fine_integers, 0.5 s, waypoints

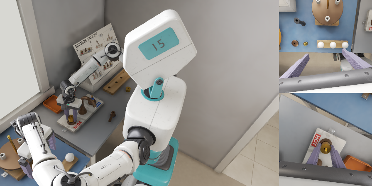R 508 -18 53, 0 0 -100, 99 13 0, 36. L 405 338 231, 0 0 -100, 0 -100 0, 128. Base. Camera -3 649 1087, 14 -71 -69, -94 -32 14
50810,-1824,5303,20705,23561,1,3588,40451,33827,23097,-31411,-14,-7,12800,0,0,0

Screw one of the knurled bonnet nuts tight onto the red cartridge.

50728,-1622,5351,20795,23490,5,5790,40437,33845,23092,-31415,-15,-8,12800,-11,-2,-2
